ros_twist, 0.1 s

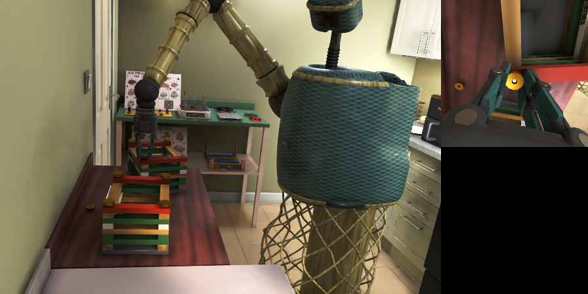R 677 -195 167, 0 0 -100, -95 32 0, 25. Base. Camera 990 1165 626, -40 -87 -29, -92 39 9

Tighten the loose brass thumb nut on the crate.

twist: {linear: {x: 0.000, y: 0.000, z: 0.000}, angular: {x: 0.00, y: 0.00, z: 0.00}}
gripper: {position: 0.037}
cmd_vel: {linear: {x: 0.000, y: 0.000}, angular: {z: 0.00}}
